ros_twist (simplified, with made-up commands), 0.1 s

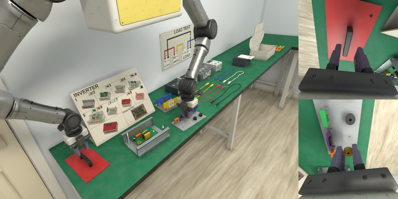R -37 -243 69, 0 0 -100, -100 -8 0, 21. L 163 284 81, -1 0 -100, 7 -100 0, 34. Base. Camera -550 444 694, 66 -55 -52, -68 -72 -10

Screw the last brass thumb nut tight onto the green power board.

right_twist: {linear: {x: 0.060, y: 0.124, z: 0.062}, angular: {x: 0.01, y: -0.01, z: 2.01}}
right_gripper: {position: 0.014}
left_twist: {linear: {x: 0.000, y: 0.000, z: 0.000}, angular: {x: 0.00, y: 0.00, z: 0.00}}
left_gripper: {position: 0.034}
cmd_vel: {linear: {x: 0.000, y: 0.000}, angular: {z: 0.00}}
